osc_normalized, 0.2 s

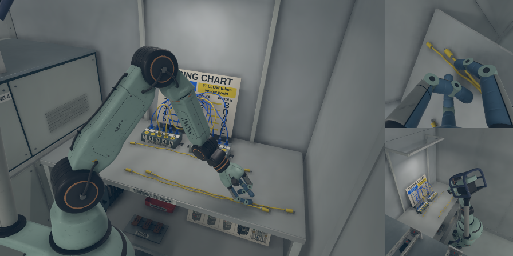R 274 -467 51, -6 -76 -64, 6 64 -77, 29, tips 0 28 102, 17 9 146, -17 9 146. Base. Camera -447 -423 712, 84 23 -49, 28 -96 4

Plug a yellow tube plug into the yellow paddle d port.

[-0.012, -0.111, -0.027, -0.004, 0.006, 0.000, 0.60, 0.000, 0.000, 0.000, 0.000, 0.000, 0.000, 0.000, 0.000, 0.000, 0.000, 0.000, 0.000]
